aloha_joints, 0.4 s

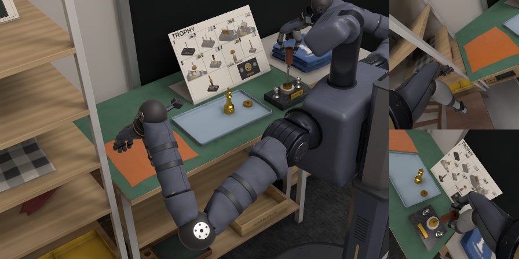R joints 67 81 -44 119 85 -77 20, 469 -346 996, 0 -1 -100, 96 29 0, 20, tips 16 28 124, 24 63 126, 7 64 126, -10 43 56, -22 42 51. L joints 5 70 36 119 76 -100 17, 407 454 1009, 0 0 -100, -100 0 0, 96, tips 15 12 123, 21 -106 124, 4 -106 125, -13 -107 122, -28 -104 102. Torso joints 580. Base. Camera -546 1112 1918, 59 -55 -59, -71 -70 -6
[0.088, 1.222, 0.630, 2.081, 1.333, -1.750, 0.293, 1.00, 0.015, 0.012, 0.123, 0.021, -0.106, 0.124, 0.004, -0.106, 0.125, -0.013, -0.107, 0.122, -0.028, -0.104, 0.102, 1.171, 1.413, -0.766, 2.072, 1.488, -1.353, 0.343, 0.21, 0.016, 0.028, 0.124, 0.024, 0.063, 0.126, 0.007, 0.064, 0.126, -0.010, 0.043, 0.056, -0.022, 0.042, 0.051, 0.580, 0.000, 0.000, 0.000]

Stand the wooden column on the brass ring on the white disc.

[0.088, 1.222, 0.630, 2.081, 1.333, -1.750, 0.293, 1.00, 0.015, 0.012, 0.123, 0.021, -0.106, 0.124, 0.004, -0.106, 0.125, -0.013, -0.107, 0.122, -0.028, -0.104, 0.102, 1.134, 1.440, -0.779, 2.095, 1.476, -1.289, 0.350, 0.05, 0.016, 0.042, 0.121, 0.023, 0.057, 0.124, 0.006, 0.056, 0.123, -0.010, 0.043, 0.056, -0.021, 0.042, 0.050, 0.580, 0.000, 0.000, 0.000]
